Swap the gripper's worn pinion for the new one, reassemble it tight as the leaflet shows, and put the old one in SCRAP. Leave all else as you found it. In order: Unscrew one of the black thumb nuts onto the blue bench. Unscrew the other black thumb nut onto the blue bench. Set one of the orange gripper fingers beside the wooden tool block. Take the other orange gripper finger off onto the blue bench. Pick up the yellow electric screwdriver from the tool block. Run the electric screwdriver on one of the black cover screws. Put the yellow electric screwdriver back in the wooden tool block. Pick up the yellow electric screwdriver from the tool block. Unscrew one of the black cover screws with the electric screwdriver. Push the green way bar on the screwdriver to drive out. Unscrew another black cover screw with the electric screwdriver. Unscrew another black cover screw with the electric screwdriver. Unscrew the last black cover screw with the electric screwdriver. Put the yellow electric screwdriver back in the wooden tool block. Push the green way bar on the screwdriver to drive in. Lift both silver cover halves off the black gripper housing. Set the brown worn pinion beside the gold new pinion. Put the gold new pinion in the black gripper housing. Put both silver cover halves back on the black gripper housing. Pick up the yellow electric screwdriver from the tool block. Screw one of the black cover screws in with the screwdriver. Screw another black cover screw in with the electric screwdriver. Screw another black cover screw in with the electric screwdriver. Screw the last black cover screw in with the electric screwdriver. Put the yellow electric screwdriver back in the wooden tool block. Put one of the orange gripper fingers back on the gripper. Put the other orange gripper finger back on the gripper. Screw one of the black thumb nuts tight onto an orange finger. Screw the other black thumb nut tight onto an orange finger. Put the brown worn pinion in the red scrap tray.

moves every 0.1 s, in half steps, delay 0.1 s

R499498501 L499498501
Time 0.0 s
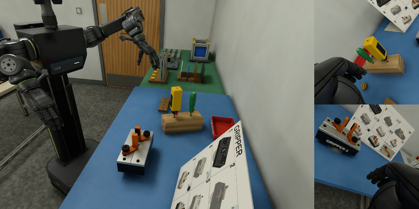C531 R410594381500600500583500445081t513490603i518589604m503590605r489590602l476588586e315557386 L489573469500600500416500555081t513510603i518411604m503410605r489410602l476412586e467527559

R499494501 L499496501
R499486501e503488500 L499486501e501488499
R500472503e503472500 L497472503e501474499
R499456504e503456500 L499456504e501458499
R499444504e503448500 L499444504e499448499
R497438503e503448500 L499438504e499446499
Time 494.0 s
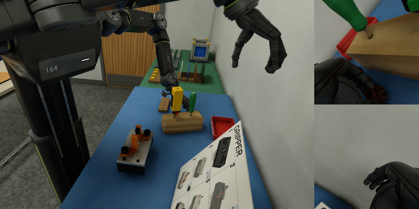C531 R555531352501600498596499470058t512504605i518574606m503575606r489575602l477577591e461500334 L538634455500600500408500538012t513473604i520449605m505449604r491466554l482467549e498530504

Ll501500498
Li498509497r500500498l501500498
Lr500500498
L497494500r500500498l500500498
L499472499
L504444498r500500498l500500498
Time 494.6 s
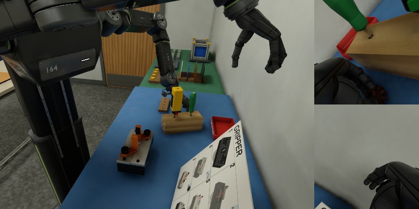C531 R555531352501600498596499470058t512504605i518574606m503575606r489575602l477577591e461500334 L538634455500600500408500538012t513473604i520449605m506449604r492466551l483467546e497530504

L534424501500504500500
L567418503500508500500
L598418501500512500500r499499498l500499499
L616422499500514500500
L620432491500514500500
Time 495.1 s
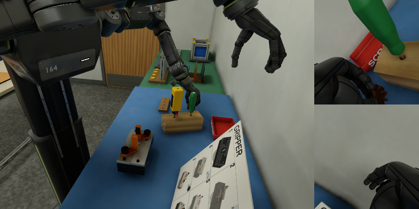C531 R554531352501600498596499470058t512504605i518574606m503575606r489575602l477577591e461500334 L553617456499600501410499543011t512473604i520449605m506449604r492466548l482466544e495522506

L615444479499514499500
L601466459500514497500
L588490437500516497500t502484495r500499499l500499499
L574518413501516499500
L566540395500516500500
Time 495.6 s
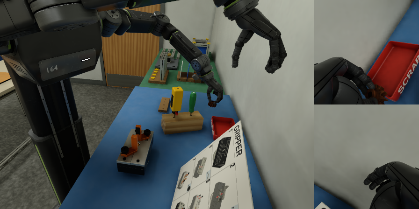C531 R555531352501600498596499470058t512504605i518574606m503575606r489575602l477577591e461500334 L575611448500600500415500552012t512473604i520449605m506449604r491465547l482466543e501529501

L561552386501516499500e560584396
L556554386501514499500e556574386
L535538419
L514518457
L499504489500502497500
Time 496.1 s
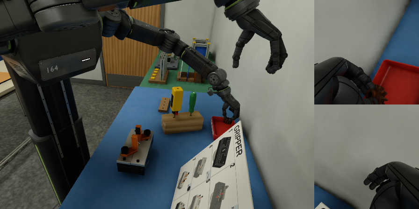C531 R555531352501600498596499470058t512504605i518575606m503575606r489575602l477577591e461500334 L588621427499600500420499560012t512473604i520449605m506449604r491465547l482465543e513545481

hold
hold
hold
L496520496
L496542496
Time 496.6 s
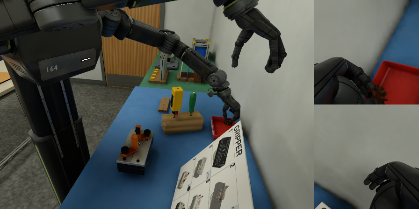C531 R555531352501600498596499470058t512504605i518575606m503575606r489575602l477577591e461500334 L588621427500600500420500561012t512473604i520449605m506449604r491465547l482465543e513546479

L494556498
L496556499t502488496i499507498m499505498r500499500
L496542499t501496499i500502499m500502499r500499500
L496526499t500501500i500499500m500499500r500501500
Lt500501500i500499500r500501500
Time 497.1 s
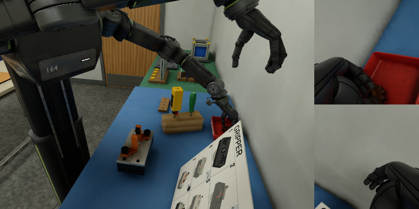C531 R555531352501600498596499470058t512504605i518574606m503575606r489575602l477577591e461500334 L588633426500600500421500561014t512474604i520448605m505448604r492464547l482465543e513553474

Lt500502500i500498500m500498500
Lt500502500i500497500m500497500
Lt500506500i500493500m500494500r500500501l500500501
Lt500509500i500490500m500492500r500502502l501502502
Lt500510500i499489500m500495501r500501505l500502504
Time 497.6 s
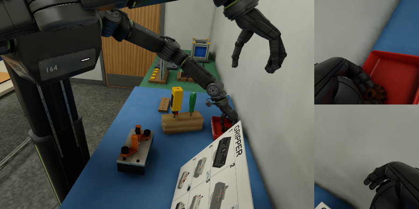C531 R555531352501600498596499470058t512504605i518574606m503575606r489575602l477577591e461500334 L588633426500600500420500561022t512478604i520444605m505443604r492465548l482465543e513553473

Lt500505500i499491500m500497501r500501503l500501503
Lt500501500i500497500r500500502
Lt500499500i500502500r500499503l501500501
L497492500i500504500l501500501
L497464500m500498501r500499503l500500501
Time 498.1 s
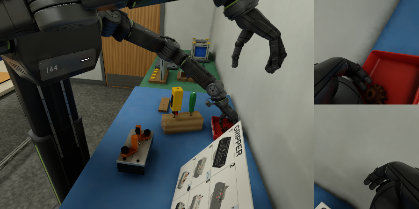C531 R555531352501600498596499470058t512504605i518574606m503575606r489575602l477577591e461500334 L587633426500600500420500561034t512484604i520436605m505440605r492466553l482467547e513553473

L497428500t500499500r500500502l500500501
L497402500l500500501
L496394499l500500501
L496392499l500500501
L496398499l500500501
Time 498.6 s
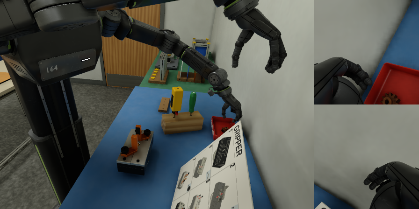C531 R555531352501600498596499470058t512504605i518574606m503575606r489575602l477577591e461500334 L588615426501600500420501561032t512483604i519439605m505438606r492466555l482467549e513544482

L496428499
Ll501500501
hold
L497496500
hold
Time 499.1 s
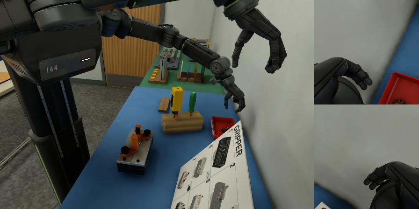C531 R555531352501600498596499470058t512504605i518574606m503575606r489575602l477577591e461500334 L587606426500600500420500561032t512483604i519439605m505438606r492466555l482467550e513540484

hold
hold
hold
L496496499
hold
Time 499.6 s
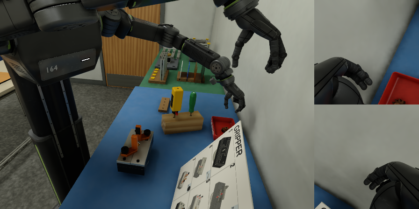C531 R555531352501600498596499470058t512504605i518574606m503575606r489575602l477577591e461500334 L587606426500600500420500561032t512483604i519439605m505438606r492466555l482467550e513540484

hold
hold
hold
hold
hold
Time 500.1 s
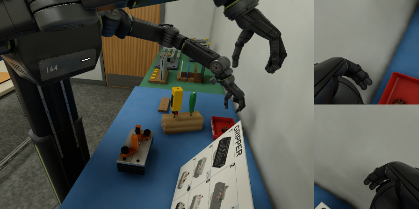C531 R555531352501600498596499470058t512504605i518574606m503575606r489575602l477577591e461500334 L587606426500600500420500561032t512483604i519439605m505438606r492466555l482467550e513540484

done
